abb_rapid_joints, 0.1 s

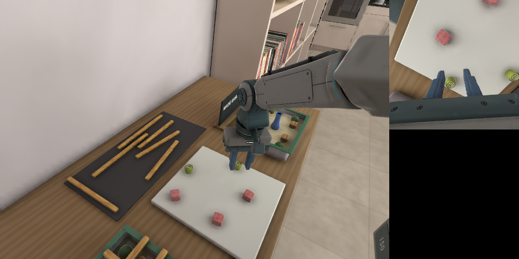R joints -35 44 -59 107 46 55 11, 545 -63 77, 1 -1 -100, 82 57 0, 34. Torso joints 545. Base. Camera 458 387 537, 37 -70 -62, -87 -49 4
MoveAbsJ [-35.0,44.0,-58.5,107.3,45.7,55.4,10.9], vmax, fine, tool0;
g_MoveTo 34.5;
Set_torso [544.6];
Set_base [0.0,0.0,0.0];

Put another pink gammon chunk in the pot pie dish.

MoveAbsJ [-42.7,45.5,-60.9,108.4,48.1,56.7,24.0], vmax, fine, tool0;
